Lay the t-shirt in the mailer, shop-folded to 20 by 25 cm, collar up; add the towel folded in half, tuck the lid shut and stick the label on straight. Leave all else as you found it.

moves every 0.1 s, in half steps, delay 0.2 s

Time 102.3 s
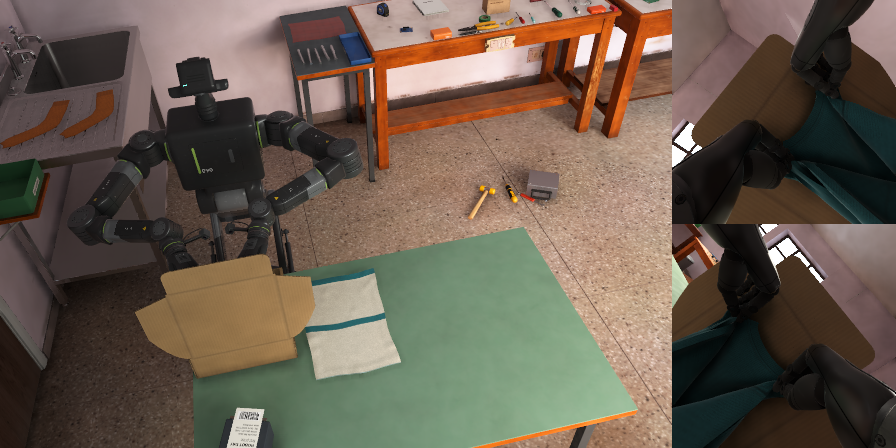C543 R384804498513577437558443442000t513552620i522546624m502554628r487547622l473549610e290794569 L420804505513577437531557576000t515454622i522448626m503451625r487453622l472451610e486769600

hold
hold
hold
L498496501
hold
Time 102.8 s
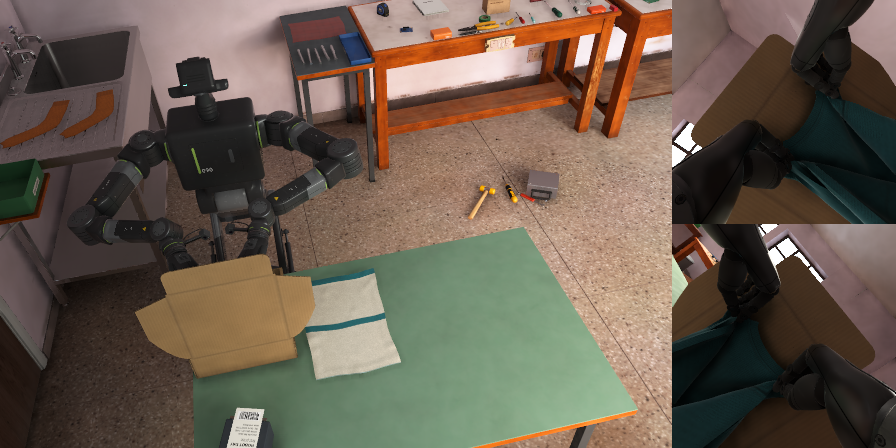C543 R384804498513577437558443442000t513552620i522546624m502554628r487547622l473549610e290794569 L420804505513577437531557576000t515454622i522448626m503451625r487453622l472451610e486770600

hold
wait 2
R501508502 L501508502
R500518500 L500518500498500499500
R500524500498500499500 L500524500
R499522498 L499524498
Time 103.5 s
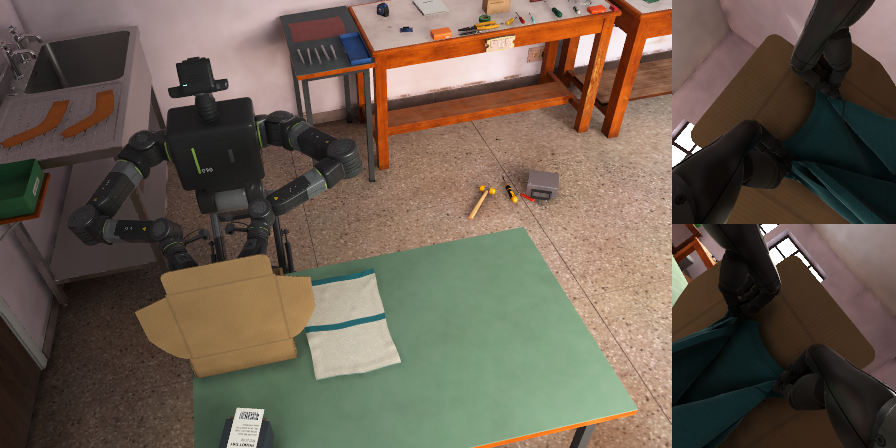C543 R384805498513577437558443442000t513552620i522546624m502554628r487547622l473549610e290795569 L420805505513577437531557576000t515454622i522448626m503451625r487453622l472451610e486771600

R500522500 L499522498498502501500
R500522500498500501500 L500524500
R500522500e501510502 L501522502498500501500e499512498
R500524500e501510502 L501524502
R501524502e501512504 L501522502
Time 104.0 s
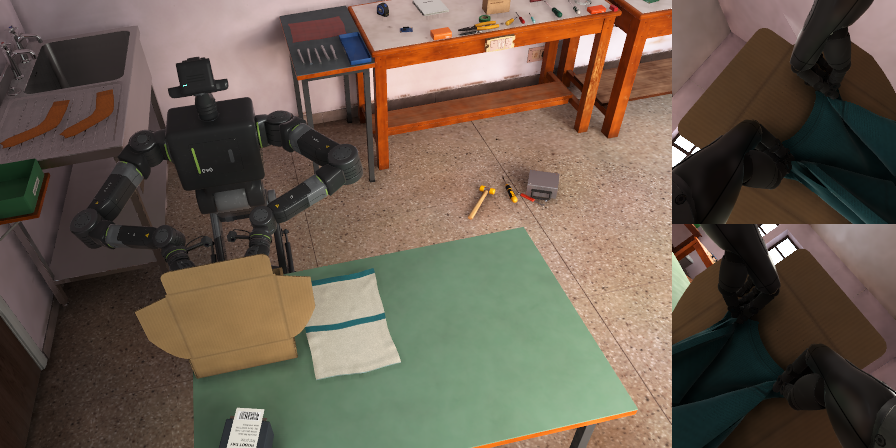C543 R384810497513576436558442443000t513552620i522546624m502554628r487547622l473549610e290799570 L420810504513576436531558575000t515454622i522448626m503451625r487453622l472451610e486775600

R501524504e501516504 L501524502
R501524502e501516504 L499524502
R499526502e501516504 L499526502
R499522502 L501522502
R499522502 L501524502
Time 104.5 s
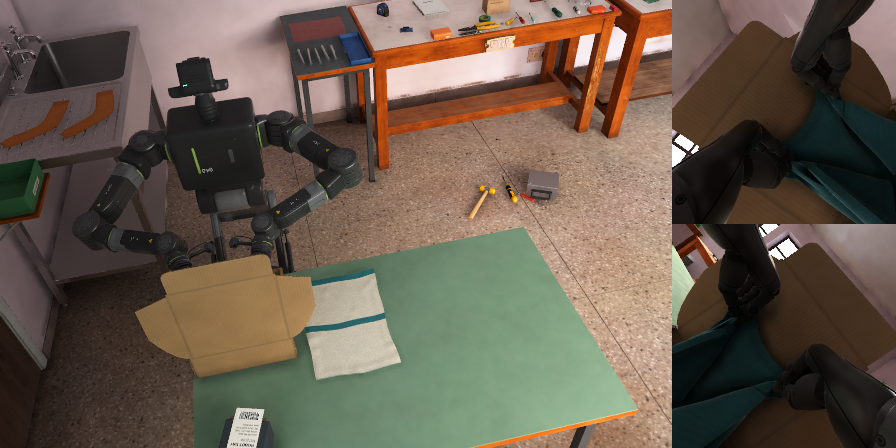C543 R385818497513576436558442443000t513552620i522545624m502554628r487547622l473549610e290802571 L420818504513576436531558575000t515454622i522448626m503451625r487453622l472451610e485779599

R499524502 L499524502
R499522502 L499522502
R497520511502500499500 L497520511502500499500
R495516520504500501500 L497514521504500501500
R495514526506500500500 L495514528506500500500
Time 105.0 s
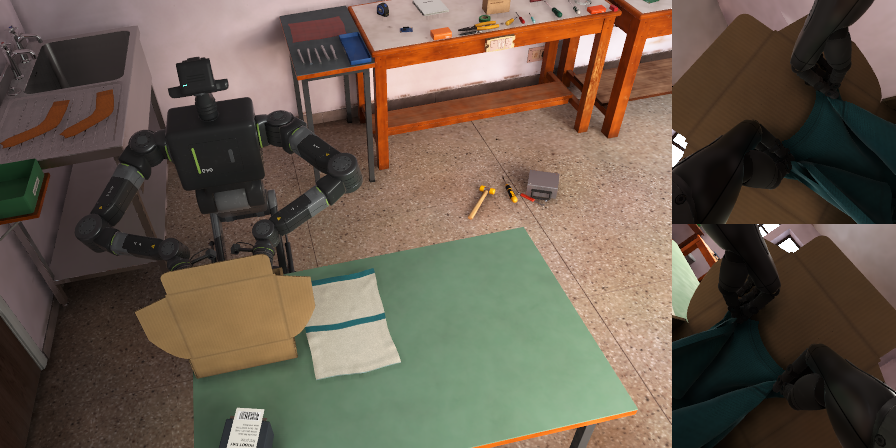C543 R384823497513575436558442443000t513552620i522545624m502554628r487547622l473549610e290806572 L420823504513576436531558575000t515454622i522448626m503451625r487453622l472451610e485782599

R495514528506500500500 L495514528506500500500
R495514528507500502500 L493514527507500502500
R495514526507500502500 L495514526507500502500e505496505
R495516526509500502500 L495516526509500502500
R493518529513500503500 L495516528511500501500
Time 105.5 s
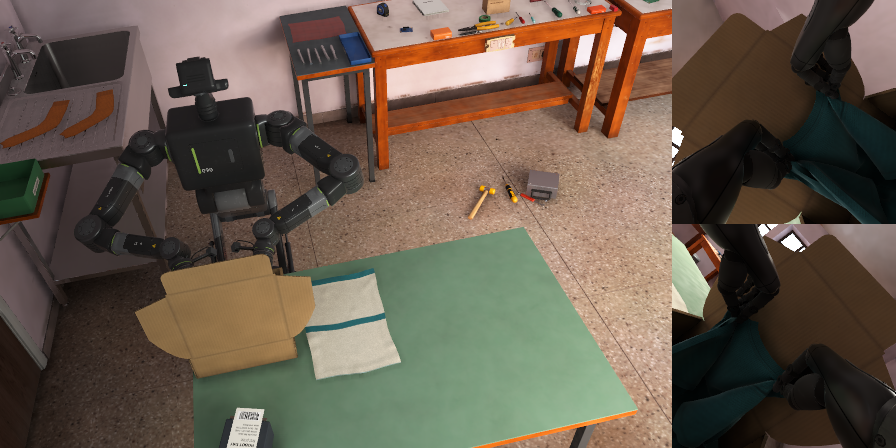C543 R383828503512579439558445441000t513552620i522545624m502554628r487547622l473549610e288807574 L419828510513579440531555578000t515454622i522448626m503451625r487453622l472451610e486784600

R492518531515500502500 L494520531513500503500
R494518531513500503500e492492500 L494520531515500502500
R494520531513500503500 L494520531515500502500
R494518531514500505500 L494518531513500503500
R494518531513500503500 L494518531513500503500
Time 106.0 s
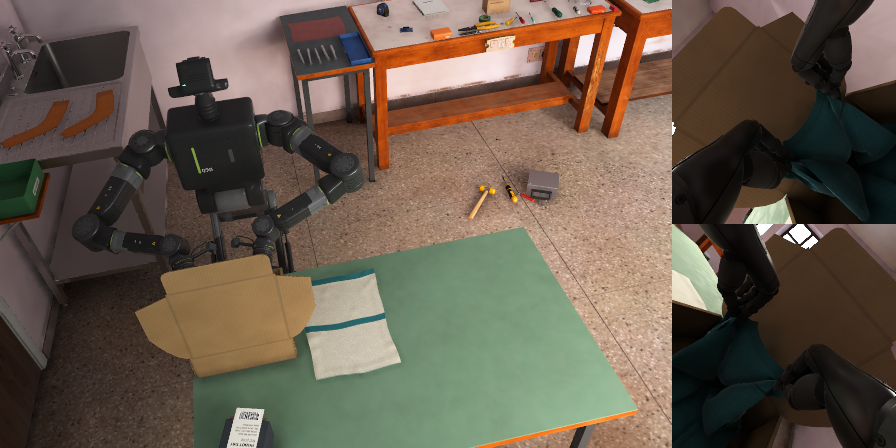C543 R382834511511585448560453435000t513552620i522545624m502554628r487547622l473549610e286807575 L418834518511585449529547583000t515454622i522448626m503451625r487453622l472451610e487783601

R494518531513500503500 L494518531513500503500
R493522529513500503500 L493520529513500503500e500494500
R495520526513500503500 L493522527513500503500
R495522526513500503500 L493522527513502503500
R495522526513500503500 L493522527513500503500
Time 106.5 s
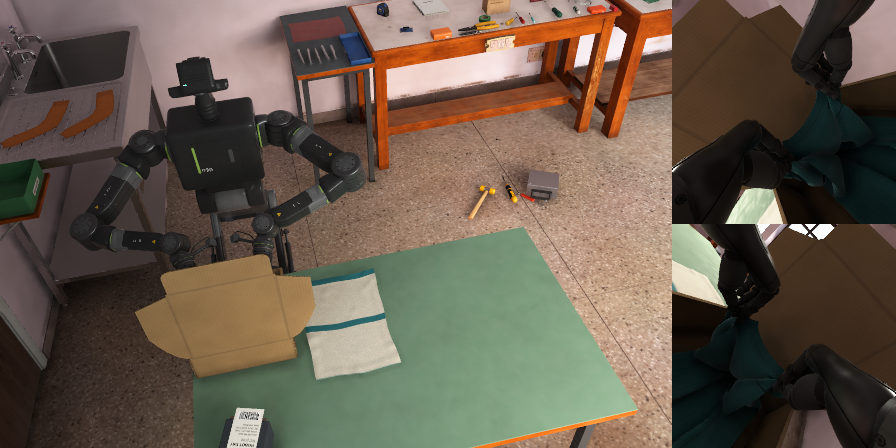C543 R380839517509590457561461430000t513552620i522545624m502554628r487547622l473549610e284807576 L417839524509590458528539588000t515454622i522448626m503451625r487453622l472451610e488783601

R493522529513500503500 L495522526513500503500
R493522527513500503500 L493522527513500503500
R493522527513500503500 L495522526513500503500
R495522526513500503500 L495522526513500503500
R495522526513500503500 L495522526513500503500
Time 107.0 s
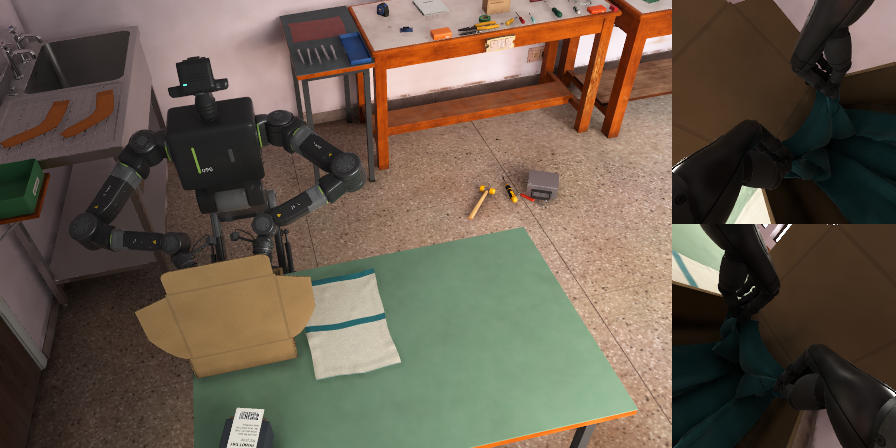C543 R379845524507594468561471427000t513552620i522545624m502554628r487547622l473549610e283807577 L415845531507594468528529592000t515454622i522448626m503451625r487453622l472451610e488784601

R495522526513500503500 L495522526513500503500
R496520524513500503500 L494520524513500503500e499498498
R497518519511500503500 L495518520511500503500e499496498
R496516518511500503500 L496516518511500503500
R496516518511500503500e499494498 L496514518511500503500
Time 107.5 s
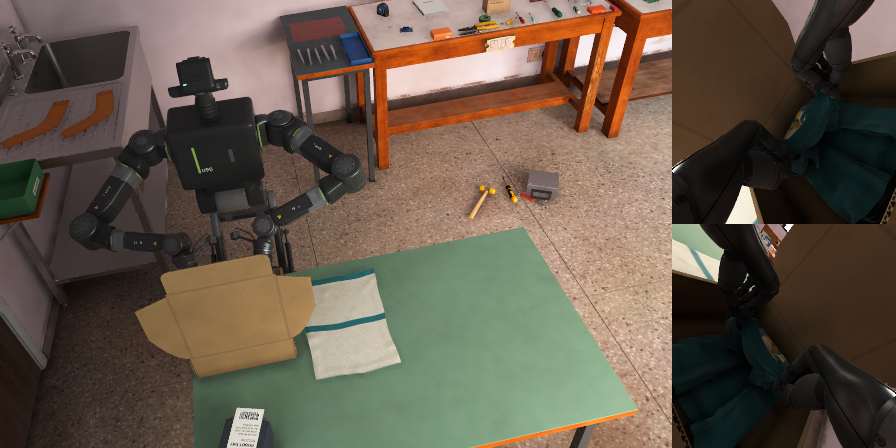C543 R377852531505598480562481424000t513552620i522545624m502554628r487547622l473549610e283809577 L413851538504598480527518595000t515454622i522448626m503451625r487453622l472451610e488785601

R496516518511500503500 L496516518511500501500
R496516516511500503500 L496516518511500501500
R496516518511500501500 L496518518511500501500
R496516518511500501500 L496516516511500503500
hold
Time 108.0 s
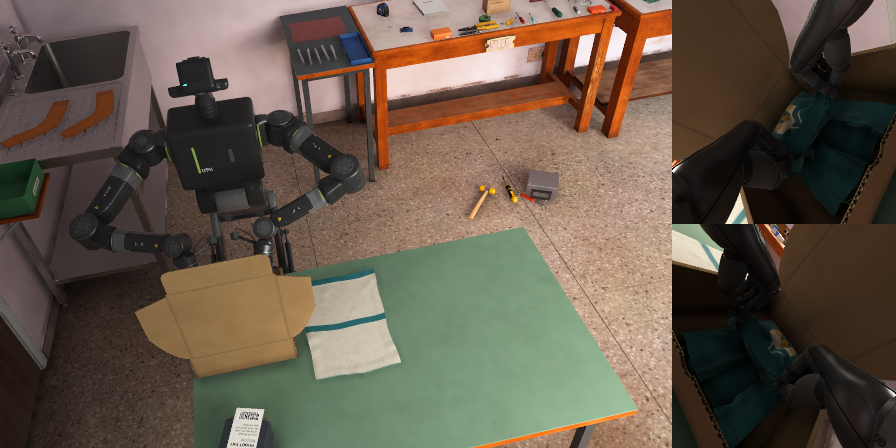C543 R376856535502599489562490422000t513552620i522545624m502554628r487547622l473549610e283808577 L412856542503599489527510596000t515454622i522448626m503451625r487453622l472451610e487785601

R499502504 L500502506
hold
hold
hold
hold
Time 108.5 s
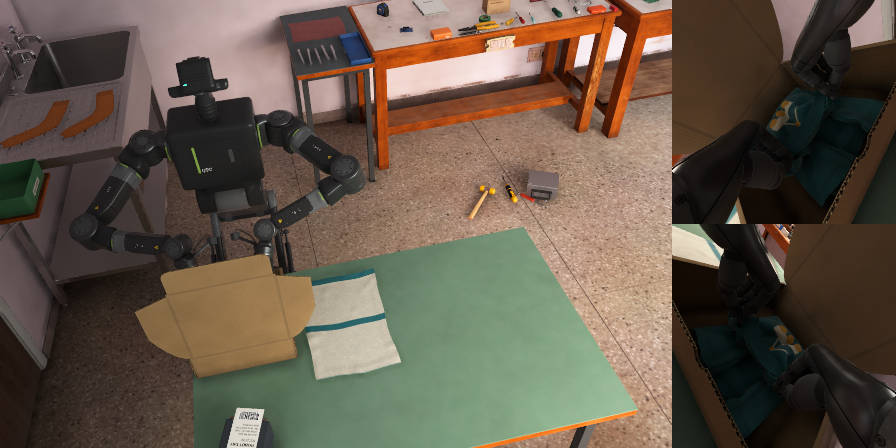C543 R376858537502600493562493422000t513552620i522545624m502554628r487547622l473549610e283809577 L412858544501600493527506596000t515454622i522448626m503451625r487453622l472451610e487786601

R497500505 L499500504
R494504510 L498504509
R493508514 L497506513
R493508514 L498506515
R495506514 L497506513
R495506512 L497508513
R496508509 L497508511
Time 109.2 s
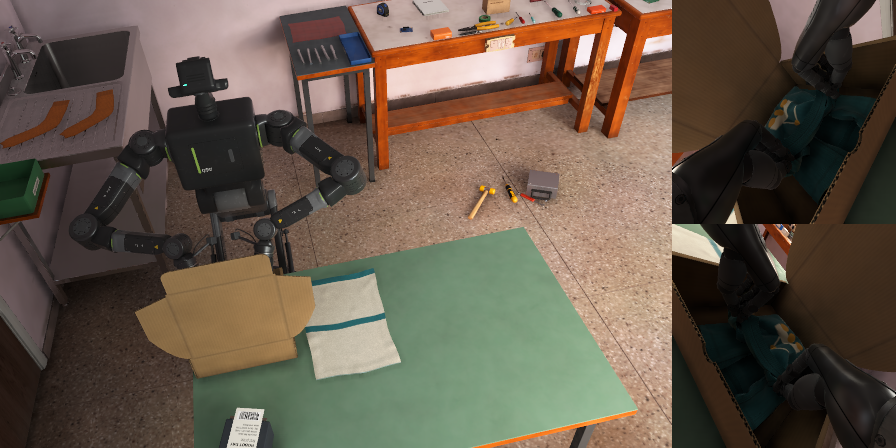C543 R375860539502600493562493422000t513552620i522545624m502554628r487547622l473549610e281810578 L412859546501600493527507596000t515454622i522448626m503451625r487453622l472451610e487787601

R496508509 L497508511
R498508509 L498508509
R498508509 L498508509
R498510509 L498510509
R498508507 L498510509
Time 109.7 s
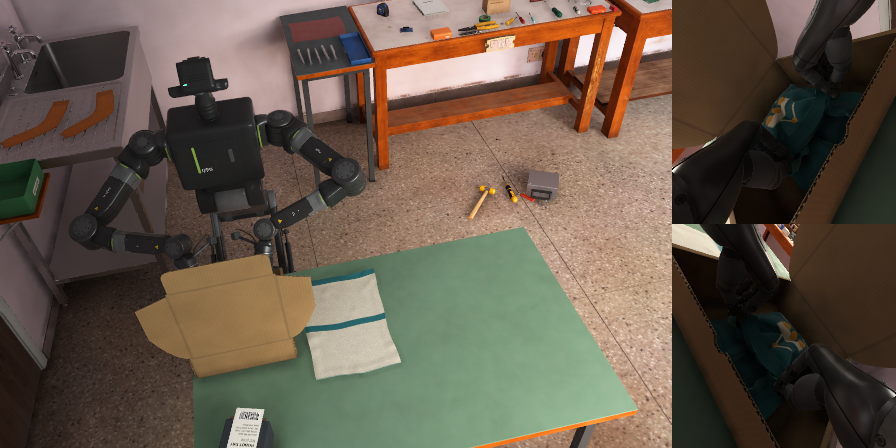C543 R374862541502600493562493422000t513552620i522545624m502554628r487547622l473549610e281811580 L411862548501600493527506596000t515454622i522448626m503451625r487453622l472451610e488789602

R499504504
hold
hold
R499498502
hold
hold
